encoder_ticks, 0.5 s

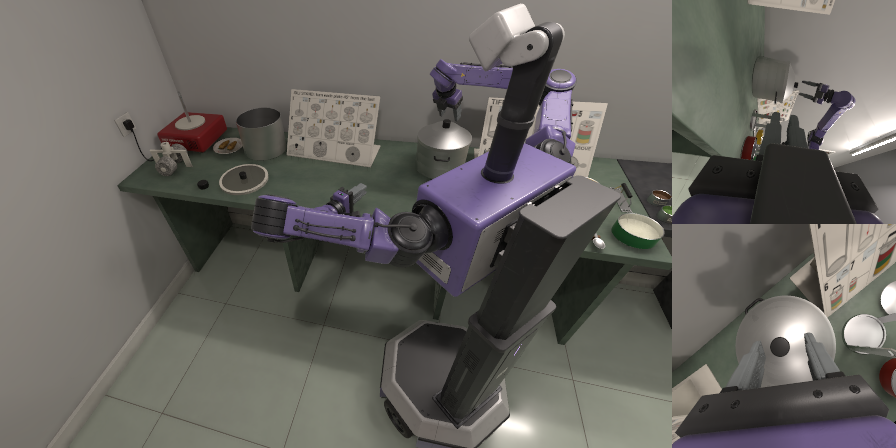R joints 125 58 63 98 37 126 67, 532 -397 250, 10 -46 -88, -98 -21 0, 56. L joints 110 51 31 113 -133 54 93, 470 74 140, 26 -96 -1, 0 -1 100, 13. Torso joints 697. Base. Camera -289 617 871, 63 -36 -69, -54 -84 -6
3467,2704,2764,3164,2472,3487,2805,56,3305,2625,2402,3337,536,2662,3102,13,697,0,0,2048

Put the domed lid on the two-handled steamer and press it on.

3738,2788,2665,3319,2419,3708,2658,56,3305,2624,2402,3336,536,2662,3102,13,697,0,0,2048
